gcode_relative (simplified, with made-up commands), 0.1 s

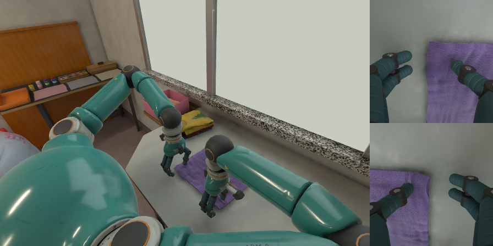R 374 -170 41, -1 1 -100, -100 -9 1, 50, tips 0 -34 146, 12 33 147, -12 33 147. L 380 43 36, 0 0 -100, 100 0 0, 55, tips 0 37 145, 12 -35 147, -12 -35 146. Base. Camera 105 -401 598, 50 66 -56, 77 -64 -8

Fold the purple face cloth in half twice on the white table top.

T1 G91 G1 X1.8 Y0.7 Z3.0 A0.0 B-0.1 C-0.6 S48.1
T2 G91 G1 X1.3 Y-0.3 Z3.2 A0.0 B0.0 C0.0 S49.2
T2 M100 (thumb) 0.0 -1.3 0.0
T2 M100 (middle) 0.0 2.4 0.0
